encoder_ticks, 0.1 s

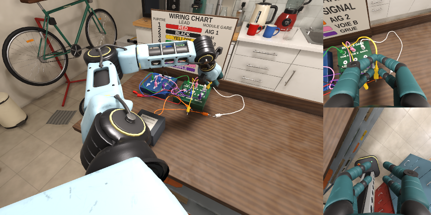R joints 116 72 -100 119 -76 99 -29, 397 -285 195, 0 0 -100, -23 -97 0, 25, tips 19 -20 131, 19 20 131, -19 20 131, -19 -20 131. L joints 57 92 -53 110 -114 66 -43, 514 494 170, 56 24 -79, 39 -92 0, 0, tips 18 5 131, 19 -5 132, -19 -13 131, -19 9 131. Torso joints 679. Base. Head 66 44. Camera 86 76 534, 29 66 -69, 92 -40 0
3362,2868,916,3405,1183,3174,1717,25,19,-20,131,19,20,131,-19,20,131,-19,-20,131,2694,3094,1449,3300,751,2796,1557,0,18,5,131,19,-5,132,-19,-13,131,-19,9,131,679,0,0,2048,2802,2543

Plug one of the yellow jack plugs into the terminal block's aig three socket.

3363,2868,916,3406,1184,3174,1717,25,19,-21,131,19,21,130,-19,21,131,-19,-21,131,2657,3041,1426,3180,629,2627,1555,0,18,-19,115,19,32,103,-19,22,108,-19,-26,107,679,0,0,2048,2800,2543
